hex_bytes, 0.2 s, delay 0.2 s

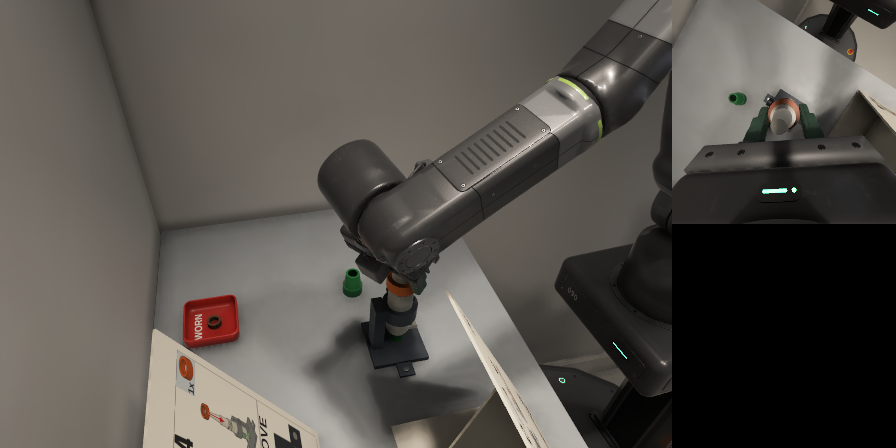R 90 503 483, 28 91 32, 75 0 -66, 43. Camera 652, 0 65 76, 100 0 0

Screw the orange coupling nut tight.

8047FF8035FC7FEC55B34
